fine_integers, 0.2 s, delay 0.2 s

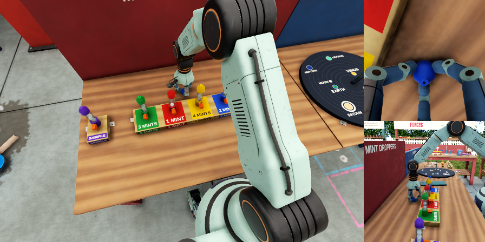R 547 54 18, 0 -1 -100, 100 -1 0, 27, tips 0 -21 146, 18 11 146, -20 11 146. Base. Head -14 62. Camera 34 194 685, 45 -11 -88, -24 -97 0
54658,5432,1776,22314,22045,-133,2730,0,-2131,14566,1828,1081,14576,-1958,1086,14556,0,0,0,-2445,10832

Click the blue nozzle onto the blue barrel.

54658,5433,1980,22314,22046,-133,1154,0,872,12716,-1685,-992,11706,1596,-961,11702,2,23,0,-2421,10835
